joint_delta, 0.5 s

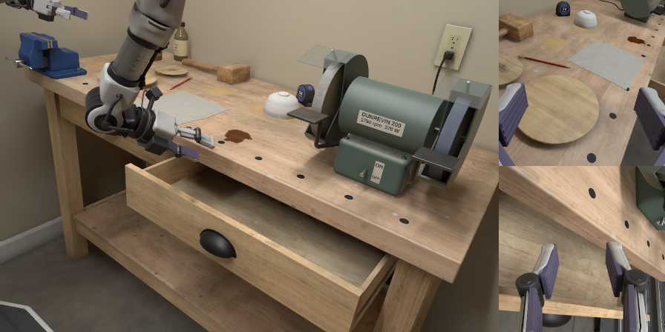R joints 119 38 138 0 85 103, 489 -432 931, 80 -38 -47, 13 -65 75, 45. L joints 125 32 87 74 -66 43, 665 280 1085, 46 -87 -19, -87 -48 11, 96. Torso joints 690. Camera -99 -971 1313, 73 50 -46, 61 -79 10

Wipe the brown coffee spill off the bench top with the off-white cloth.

R590178347816107736488 L501501501499500500500
